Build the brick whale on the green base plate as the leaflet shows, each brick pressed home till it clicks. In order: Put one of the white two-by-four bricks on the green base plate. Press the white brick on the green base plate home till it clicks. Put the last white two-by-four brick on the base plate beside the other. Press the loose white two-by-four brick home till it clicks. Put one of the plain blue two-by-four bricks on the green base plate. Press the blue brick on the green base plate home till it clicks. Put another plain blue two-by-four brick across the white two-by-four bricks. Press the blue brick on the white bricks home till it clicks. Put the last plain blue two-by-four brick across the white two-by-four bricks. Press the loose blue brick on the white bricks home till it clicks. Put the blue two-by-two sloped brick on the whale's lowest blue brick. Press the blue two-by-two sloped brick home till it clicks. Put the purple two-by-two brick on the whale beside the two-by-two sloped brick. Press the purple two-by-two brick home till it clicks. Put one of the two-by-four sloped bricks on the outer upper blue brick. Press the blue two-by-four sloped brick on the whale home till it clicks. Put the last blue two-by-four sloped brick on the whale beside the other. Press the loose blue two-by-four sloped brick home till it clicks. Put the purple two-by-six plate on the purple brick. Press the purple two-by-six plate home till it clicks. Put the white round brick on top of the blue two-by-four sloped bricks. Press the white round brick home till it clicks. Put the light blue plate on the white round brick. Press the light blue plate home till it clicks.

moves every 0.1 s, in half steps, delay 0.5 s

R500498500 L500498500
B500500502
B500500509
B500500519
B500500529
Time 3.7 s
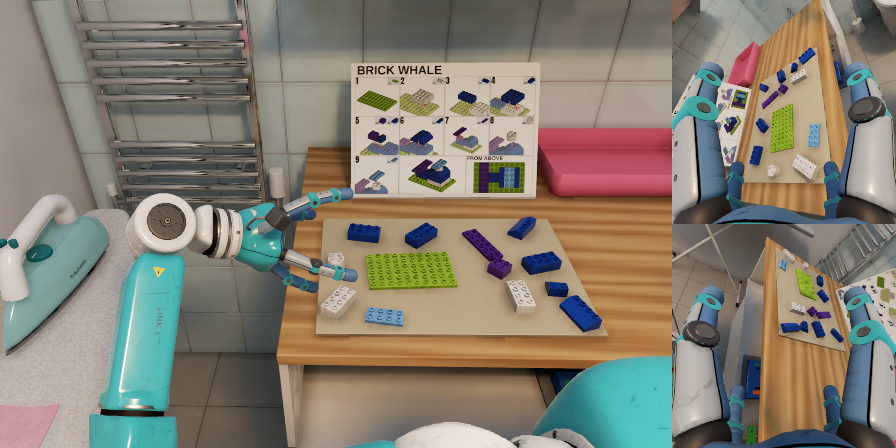C535 R646613370416542535543513589126t500427623i572500623m500572623r428500623e715642306 L495608391587536534537499407126t500573623i573500623m500427623r427500623e451628313

L498498497 B500501537
R498498501 B500502546
B500503553
B500504560
L498498501 B500505566
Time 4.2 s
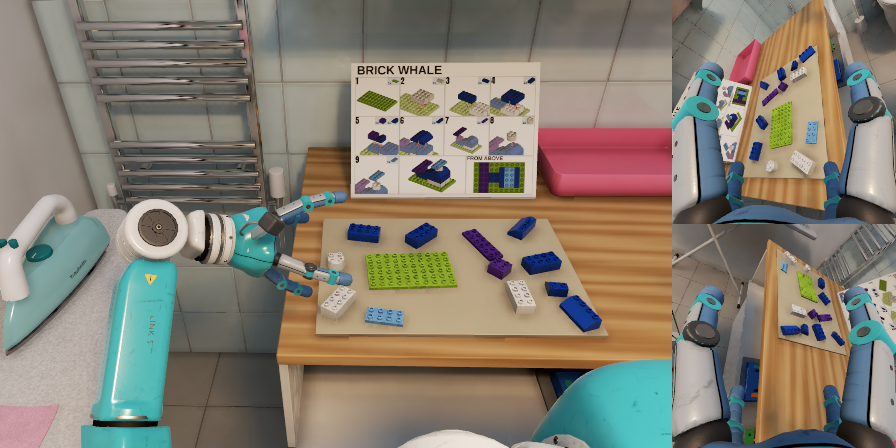C535 R643613372415542531540513591126t500427623i572500623m500572623r428500623e714642312 L491608387585536537540499409126t500573623i573500623m500427623r427500623e451628307

L497498499 B500506571
R500498500 B501508575
R498498501 B501510578
B500511580
B500513580
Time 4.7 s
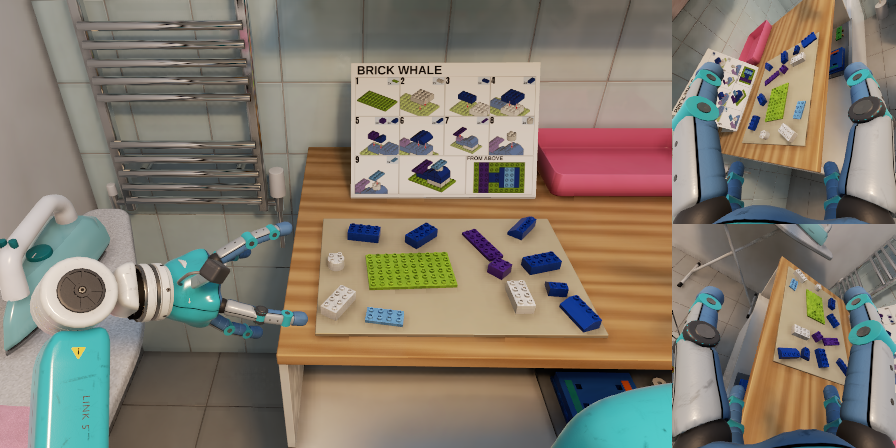C535 R625613381410542514521513597126t500427623i572500623m500572623r428500623e707642336 L474608366576536553558499418126t500573623i573500623m500427623r427500623e450628280

B501515583
R497498499 B503517583
B503518582
B504520576
B504522567
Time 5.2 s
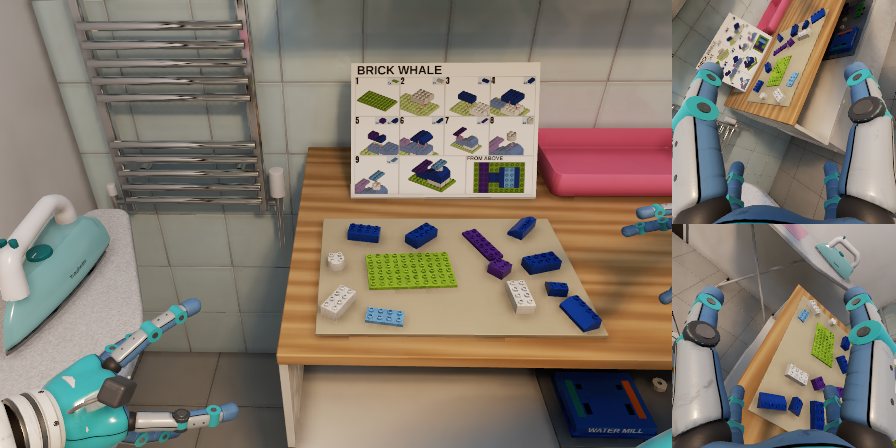C535 R601613388410542491496513599126t500427623i572500623m500572623r428500623e693642362 L458608335561536571576499435126t500573623i573500623m500427623r427500623e455628249

B503523560
B502525554
B502526553
B502528548
R500498500 B501529538
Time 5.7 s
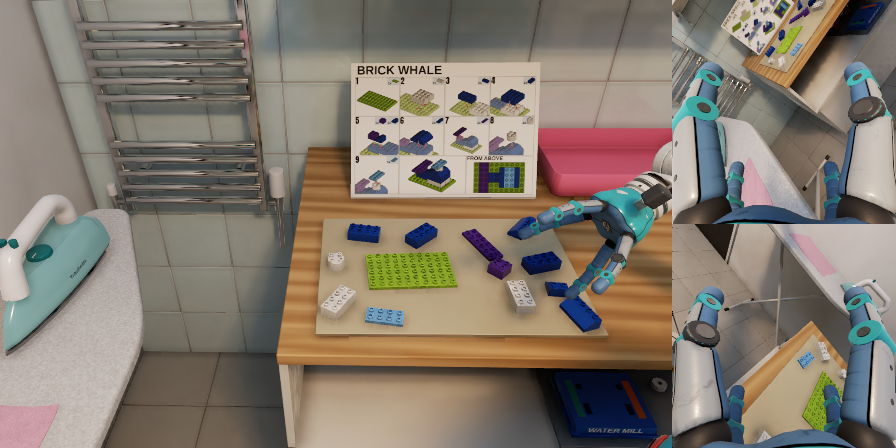C535 R569613388417542463465513593126t500427623i572500623m500572623r428500623e665642391 L450608293535536586593499462126t500573623i573500623m500427623r427500623e474628211

B500530529
L501496502 B500531524
B500531519
R500498500 L498500501 B499532509
B506533503
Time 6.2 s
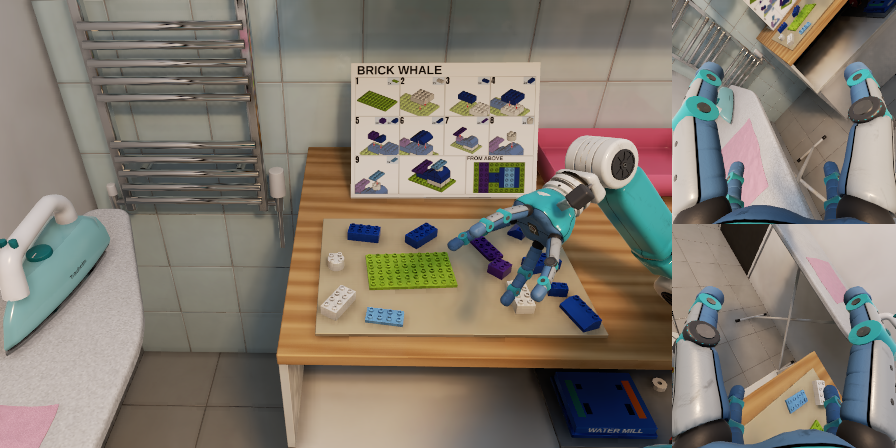C535 R548613383426542447447513584126t500427623i572500623m500572623r428500623e639642407 L450608266517536592598499482126t500573623i573500623m500427623r427500623e492628189

B520533502
L492502502 B535531488
B543530480
B543529479
R505496497 B537528478
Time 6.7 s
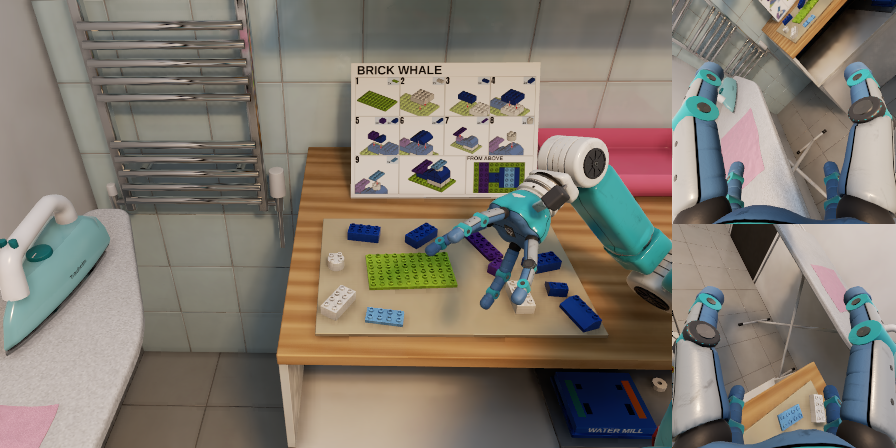C535 R541613382430542442442513580126t500427623i572500623m500572623r428500623e631642412 L452608258511536593599499488126t500573623i573500623m500427623r427500623e499628184

B525528477
B511528476
B503528470
B502527469
B505526468
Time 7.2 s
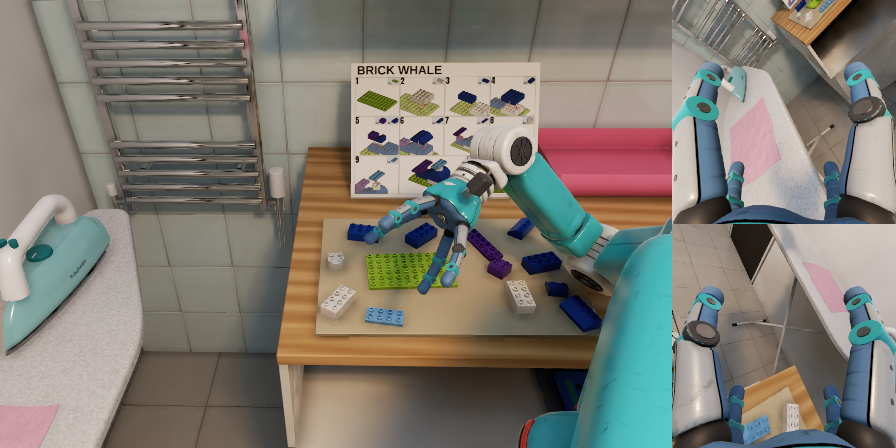C535 R518613391432542440439513578126t500427623i572500623m500572623r428500623e606642425 L433608265508536593600499492126t500573623i573500623m500427623r427500623e484628191

L497500502 B508526451
L501498502 B510525431
R504498503 L502496503 B511523418
B513522408
L499498503 B515520400
